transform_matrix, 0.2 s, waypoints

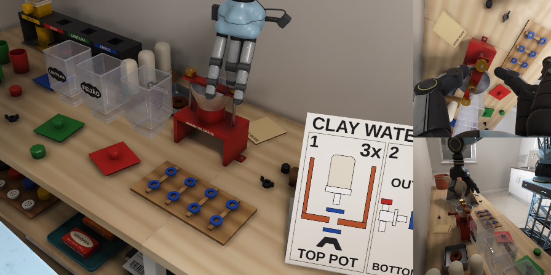R 773 67 239, 0 0 -100, -93 -38 0, 47, tips 0 -36 176, 30 113 166, 0 34 178, -30 113 166. Camera 22 -457 728, 62 51 -59, 64 -76 2
matrix: 0.379 -0.925 0.000 0.773 -0.925 -0.379 -0.001 0.067 0.001 0.001 -1.000 0.239; gripper: 0.047; thumb: 0.000 -0.036 0.176; index: 0.030 0.113 0.166; middle: 0.000 0.034 0.178; ring: -0.030 0.113 0.166

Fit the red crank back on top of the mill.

matrix: 0.587 -0.810 -0.005 0.785 -0.810 -0.587 0.000 0.044 -0.003 0.004 -1.000 0.249; gripper: 0.052; thumb: 0.000 -0.039 0.176; index: 0.030 0.123 0.158; middle: 0.000 0.036 0.178; ring: -0.030 0.124 0.158
